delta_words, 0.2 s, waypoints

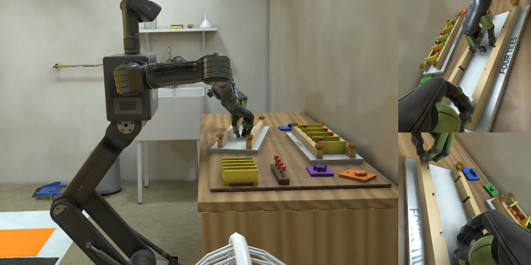R 161 401 1830, 0 100 2, 84 -1 55, 13, tips 18 34 124, 24 63 125, 6 62 125, -10 41 66, -22 39 60. L 155 365 2048, 0 100 0, -63 0 78, 0, tips 20 -46 120, 23 -55 123, 6 -63 125, -9 -41 58, -21 -40 53. Base. Camera 445, -1 21 98, 100 3 0

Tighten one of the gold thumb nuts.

R down 5 near 1 tipnear 1 open 11t498489503i500500500m500500500r500500499l500500500 L right 1 down 2 away 4 tipaway 0 open 1t500503500i499500499m501496500r500500502l500500500 B500500501
